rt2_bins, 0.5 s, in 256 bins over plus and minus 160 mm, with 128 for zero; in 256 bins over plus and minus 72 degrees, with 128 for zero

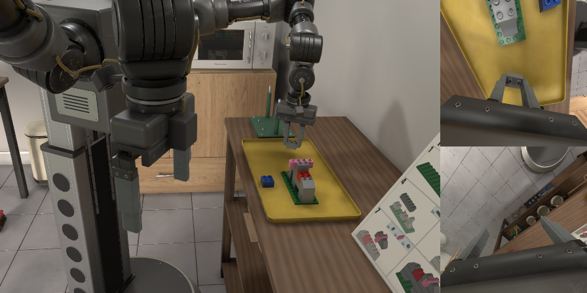R 429 -469 321, 0 0 -100, 0 100 0, 110. L 461 261 74, 0 0 -100, -100 -2 0, 31. Base. Camera 646 -823 603, -32 83 -46, 92 38 4

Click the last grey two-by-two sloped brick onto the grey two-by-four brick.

0 128 128 128 128 128 128 0 156 52 160 128 128 169 255 128 128 128
